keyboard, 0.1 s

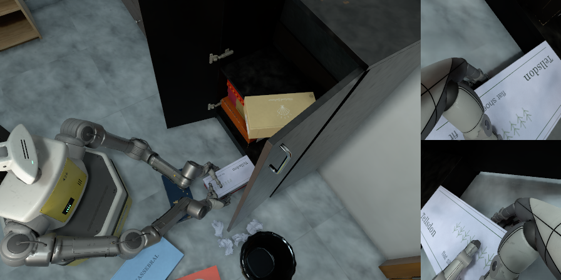R 88 1538 457, 10 51 86, 80 48 -37, 104, tips 9 -11 133, 25 116 133, 6 117 134, -11 115 131. L 95 1541 525, 72 57 -40, 0 -57 -82, 104, tips 9 10 133, 25 -115 134, 7 -116 135, -11 -114 131. Camera 1608, 2 90 44, 100 -2 0

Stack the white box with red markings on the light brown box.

R> a1 r6 x8 index 0 -1 0 middle 0 -1 1 L> a1 r5 x8
